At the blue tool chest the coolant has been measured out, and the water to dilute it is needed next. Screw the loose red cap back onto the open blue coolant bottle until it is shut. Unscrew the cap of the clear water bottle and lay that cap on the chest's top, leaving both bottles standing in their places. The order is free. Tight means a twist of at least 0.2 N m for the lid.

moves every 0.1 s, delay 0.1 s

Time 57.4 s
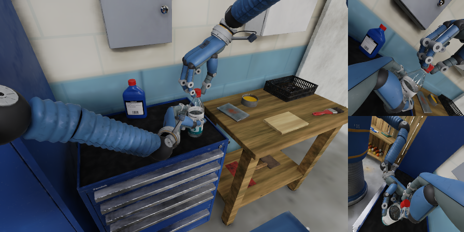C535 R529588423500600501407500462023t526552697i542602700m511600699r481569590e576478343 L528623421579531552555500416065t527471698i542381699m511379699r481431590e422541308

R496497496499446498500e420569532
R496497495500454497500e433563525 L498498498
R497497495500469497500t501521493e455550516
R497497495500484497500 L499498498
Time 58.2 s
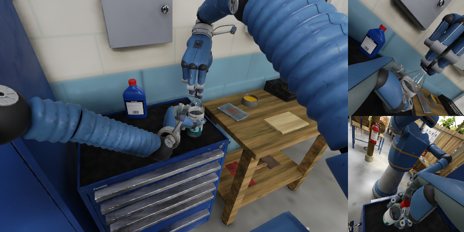C535 R529588423500600500463500407023t525552697i542601699m511600699r481569590e545498353 L528623421580531552555500416065t525470698i542381699m511379699r481431590e423541308

hold
Rt502518495i498490497m500492497
Rt501507498i499496499m500496499 L499498498
R500497497501501500500t500499500i500501500m500501500
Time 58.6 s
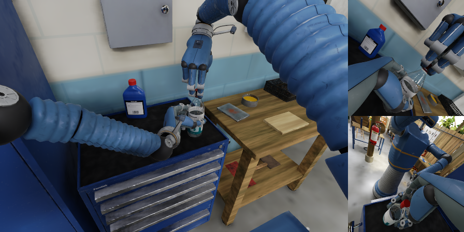C535 R529588423500600499463499407023t526552697i542601699m511600699r481569590e545499353 L528623421580531552555500416065t525470698i542381699m511379699r481431590e423541308

R500497497501504500500t500498500i500502500m500502500
R500497497501514500500t500498500i500503500m500503500
R500497497500526500500t500497500i500504500m500504500
R500497497500541500500t500492500i500507500m500508500r500498506
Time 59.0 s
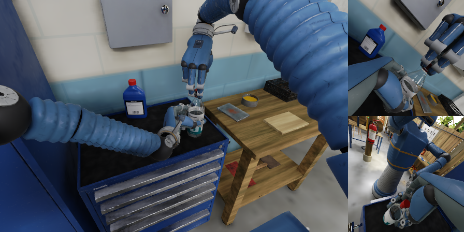C535 R529587423500600500458500409028t526549697i543604700m511603699r481569590e546497353 L528623421580531552555500416065t525470698i542381699m511379699r481431590e423541308

R500497498500551501500i499505500m500508500r500496510e521469487
R499497498501557501500t501494501m500504501r500496511
R499496497501558501500r500499509
R498496497501559501500m500499500r500500506e502456468
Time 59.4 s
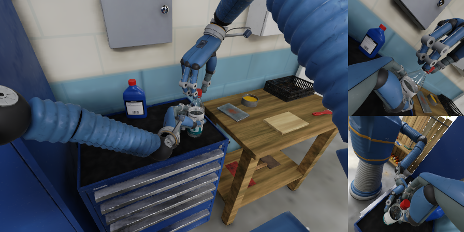C535 R530588423501600499421500438043t525542697i542610700m511611699r482566598e551484346 L528623421580531552555500416065t525471698i542381699m511379699r481431590e423541308

R499496497501558500500r500500504e494459465
R499496498501558500500e485463463
R500496498501558500500e474469461
R500496498501558499500e463475460
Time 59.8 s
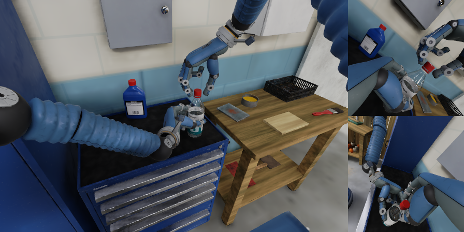C535 R529588423500600499401500514044t526540698i542610700m511610699r482565606e549467332 L528623422580531552554500416065t526471698i542381699m511379699r481431590e422542308

R501497498501559499500
R500497497501558499500
R500497497501557498500e431502462
R500497497501551498500e443505468
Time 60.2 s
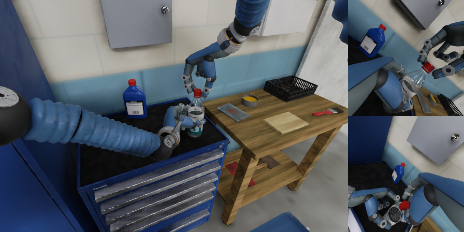C535 R529587423499600499435500576044t526540698i542610700m511610699r482565606e534458316 L528623422580531552554500416065t526471698i542381699m511379699r481431590e422542309

R499497498501542498500e459506477
R500498499501526498500 Lt503476496
R500498499
hold
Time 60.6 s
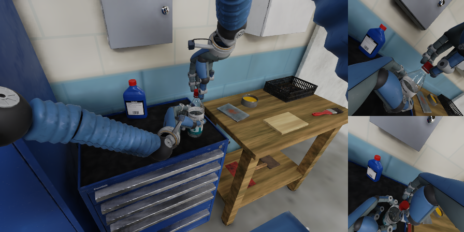C535 R530587423499600500484500599044t526540698i542610700m511610699r482565606e519458305 L528623422580530552555500416065t526471698i542381699m511379700r481431590e423542309

hold
hold
Rt500505500i500496500m500496500
Rt500513500i500488500m500489500
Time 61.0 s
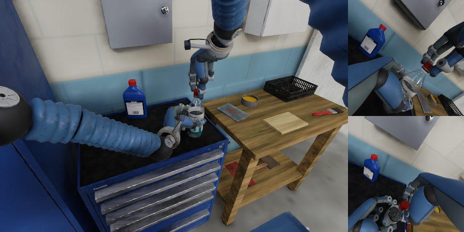C535 R529587423500600500486500599044t526540698i542610700m511610699r482565606e517458304 L528623422580531552555500416065t527471698i542381699m511379700r481431590e423542309

Rt500513500i500488500m500489500
Rt500503500i500488500m500488500
Rt501504498i500499499m500501499
Rt501512496i499496497m500501498r500500496
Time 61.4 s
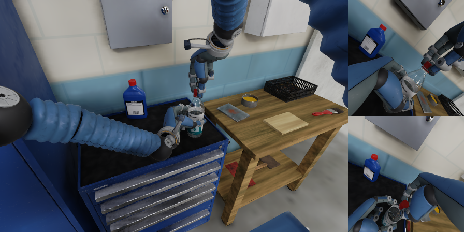C535 R529587423500600500486500599026t526547699i542601701m511598699r482565606e517458304 L528623422580531552555500416064t527471698i542381699m511380699r481431590e423542309

Rt502520494i498494497m500499498r500500495
Rt502519495i498491497m500495498r500500495
R499497498501498500500i498489497r500500495e507502510
R500498498500488500500i498488497m500496499r500501495e530495518
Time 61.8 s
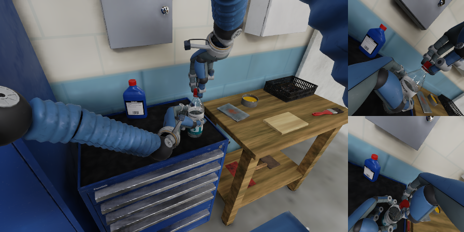C535 R529587423500600500485500599023t526551697i542603700m511598698r482565601e517458304 L528623422580531552555499416065t528471698i542381699m511380699r481431590e423542309

R500498499500475500500r500501496
R501498499500461501500r500501496
R501498499500452501500r500501496
R500498499500446501500
